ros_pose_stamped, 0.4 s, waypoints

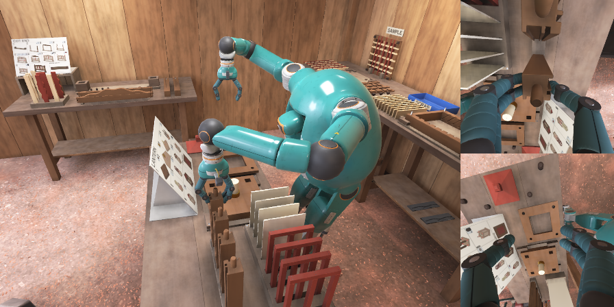R 357 -280 292, 0 1 -100, -99 15 0, 73, tips 0 -46 146, 12 45 146, -12 45 146. L 512 295 182, -1 1 -100, 100 1 -1, 33, tips 0 25 144, 12 -25 146, -12 -25 146. Base. Camera 599 964 766, -17 -83 -53, -98 20 -1
right_pose: {position: {x: 0.3568, y: -0.2802, z: 0.2915}, orientation: {x: -0.651, y: 0.759, z: 0.003, w: 0.002}}
right_gripper: {position: 0.0732}
right_thumb: {thumb_x: 0.0000, thumb_y: -0.0456, thumb_z: 0.1456}
right_index: {index_x: 0.0115, index_y: 0.0446, index_z: 0.1463}
right_middle: {middle_x: -0.0115, middle_y: 0.0448, middle_z: 0.1462}
left_pose: {position: {x: 0.5121, y: 0.2953, z: 0.1819}, orientation: {x: -0.704, y: -0.711, z: 0.001, w: 0.006}}
left_gripper: {position: 0.0328}
left_thumb: {thumb_x: 0.0000, thumb_y: 0.0246, thumb_z: 0.1444}
left_index: {index_x: 0.0115, index_y: -0.0254, index_z: 0.1461}
left_middle: {middle_x: -0.0115, middle_y: -0.0252, middle_z: 0.1460}
base: {forward: 0.0000, left: 0.0000, turn_left: 0.000}

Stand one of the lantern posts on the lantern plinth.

right_pose: {position: {x: 0.3567, y: -0.2802, z: 0.2919}, orientation: {x: -0.651, y: 0.759, z: 0.003, w: 0.002}}
right_gripper: {position: 0.0737}
right_thumb: {thumb_x: 0.0000, thumb_y: -0.0459, thumb_z: 0.1451}
right_index: {index_x: 0.0115, index_y: 0.0450, index_z: 0.1463}
right_middle: {middle_x: -0.0115, middle_y: 0.0452, middle_z: 0.1459}
left_pose: {position: {x: 0.5113, y: 0.2868, z: 0.2195}, orientation: {x: -0.745, y: -0.667, z: 0.003, w: 0.002}}
left_gripper: {position: 0.0178}
left_thumb: {thumb_x: 0.0000, thumb_y: -0.0059, thumb_z: 0.1306}
left_index: {index_x: 0.0115, index_y: 0.0003, index_z: 0.1371}
left_middle: {middle_x: -0.0115, middle_y: -0.0004, middle_z: 0.1370}
base: {forward: -0.0001, left: 0.0000, turn_left: 0.000}
